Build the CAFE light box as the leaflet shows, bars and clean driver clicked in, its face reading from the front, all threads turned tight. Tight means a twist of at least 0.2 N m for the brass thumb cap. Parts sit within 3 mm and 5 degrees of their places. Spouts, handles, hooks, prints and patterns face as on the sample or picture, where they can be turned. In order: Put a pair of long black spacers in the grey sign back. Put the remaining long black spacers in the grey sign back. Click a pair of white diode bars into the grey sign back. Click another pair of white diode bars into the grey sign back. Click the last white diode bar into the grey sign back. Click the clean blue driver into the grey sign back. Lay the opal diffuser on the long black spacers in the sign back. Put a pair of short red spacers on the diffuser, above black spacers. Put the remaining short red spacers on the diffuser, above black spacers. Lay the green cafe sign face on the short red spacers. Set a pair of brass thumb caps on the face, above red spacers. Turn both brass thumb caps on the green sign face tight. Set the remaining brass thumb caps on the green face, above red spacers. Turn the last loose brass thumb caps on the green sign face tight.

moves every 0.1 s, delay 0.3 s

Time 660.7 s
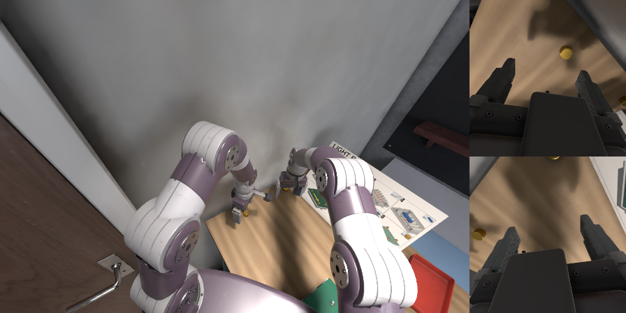C545 R560675365500600500600500502094e557578308 L509675346501600501548499588094e490560311

R504507512504500500460 L502507504500497500460
R508516528508500500460 L505515509500493500460
R511524542515501500460 L507524515500487500462
R512526548520501501483 L508527517500482500500
R511522541517501501500 L507523514500485500500
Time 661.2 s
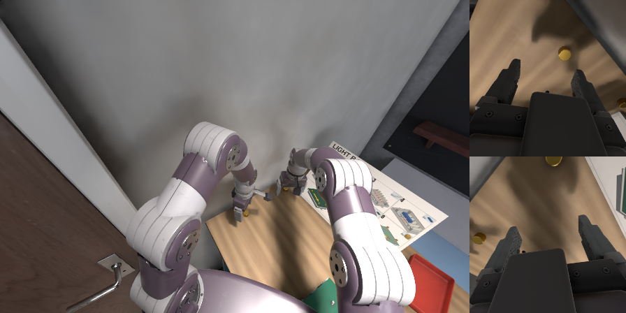C545 R561678371500600505600500502058e558582310 L510678348501600501544499590054e491563315

R508515529511501500500 L505516509501492500500
R504507515 L502507504
hold
hold
R500499499501500500500
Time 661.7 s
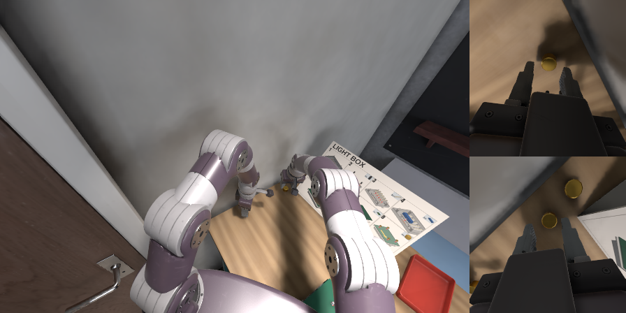C545 R566689388500596526600500501041e560595314 L513689354500600500526500597041e495572321

hold
hold
hold
L500499499500499500500
R500503500 L500504499
R500511501 L500512500
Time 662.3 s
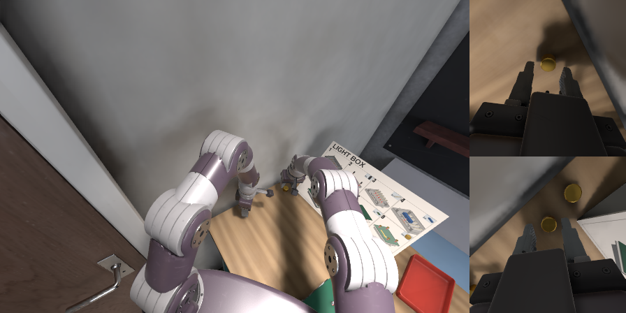C545 R566689388500596528600500501041e561595314 L513688354500600501526499597041e495572321

R500516501 L499517500
R500517500 L499517500
R500514499 L500514499
R500509498 L500509499
R500504499 L500504498
